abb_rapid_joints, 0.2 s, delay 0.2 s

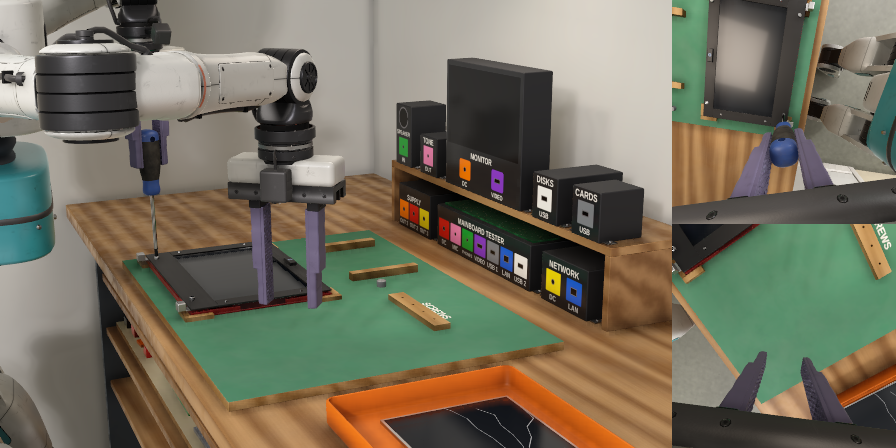R joints 101 71 -103 116 -88 86 -11, 394 -332 98, 0 0 -100, 82 -57 0, 50. L joints 112 38 -91 133 -69 88 26, 288 117 189, 0 0 -100, -92 -39 0, 31. Torso joints 333. Base. Camera 112 -1463 489, 28 93 -25, 96 -29 -2
T_ROB_R: MoveAbsJ [101.0,71.2,-102.9,116.4,-88.1,86.2,-10.6], vmax, fine, tool0;
T_ROB_R: g_MoveTo 49.8;
T_ROB_L: MoveAbsJ [111.7,38.4,-91.0,132.5,-69.3,87.8,26.3], vmax, fine, tool0;
T_ROB_L: g_MoveTo 31.0;
Set_torso [333.1];
Set_base [0.0,0.0,0.0];

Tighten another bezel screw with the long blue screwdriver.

T_ROB_R: MoveAbsJ [101.2,71.1,-102.8,116.3,-88.0,86.4,-10.6], vmax, fine, tool0;
T_ROB_L: MoveAbsJ [105.9,38.3,-85.9,132.1,-71.5,91.9,-26.4], vmax, fine, tool0;
T_ROB_L: g_MoveTo 0.4;
Set_torso [331.9];
